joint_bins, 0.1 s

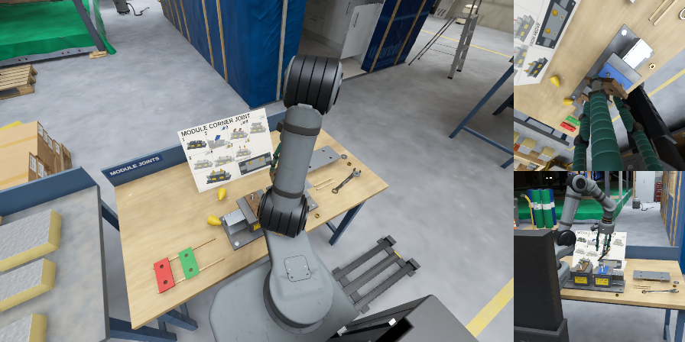R joints 18 29 13 120 -1 61 -63, 439 -207 1034, 10 19 -98, -17 -96 -20, 60. Torso joints 806. Base. Camera 9 132 1637, 58 -31 -76, -47 -88 0

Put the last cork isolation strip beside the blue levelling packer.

132 132 127 132 137 129 127 94 128 128 128 128
